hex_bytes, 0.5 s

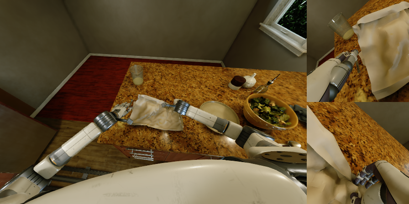R 164 663 430, 1 100 4, 17 -4 98, 24, tips 16 35 121, 20 71 124, 4 78 124, -12 76 122, -27 79 109. L -187 600 320, 1 100 7, -8 7 -99, 30, tips 55 -104 74, 27 -143 97, 4 -154 102, -17 -142 101, -40 -123 85. Base. Head -9 53. Camera 1598, 0 80 60, 100 0 0

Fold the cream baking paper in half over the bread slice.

80483D7FB800800800CEB7F277D83B8017FD8028007C78088007858007FD77C801800800800800800800B0D800800800800800800800800800809800800800800800800800800800800
